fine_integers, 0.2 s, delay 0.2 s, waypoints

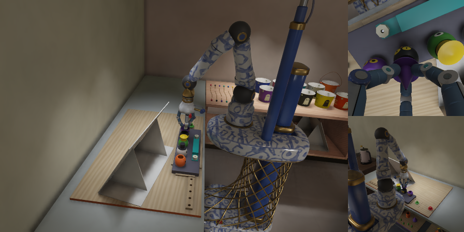R 350 70 121, 0 0 -100, 79 62 0, 18, tips 0 -18 146, 15 8 146, -15 9 146. Base. Camera 309 1219 787, 8 -88 -47, -99 -12 6
35029,7026,12123,-13751,-28240,-53,1843,0,-1784,14594,1456,840,14621,-1471,853,14622,0,0,0

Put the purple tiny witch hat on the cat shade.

35101,7118,11572,-13893,-28188,-69,399,0,-1269,14394,689,433,14278,-705,446,14278,8,5,0
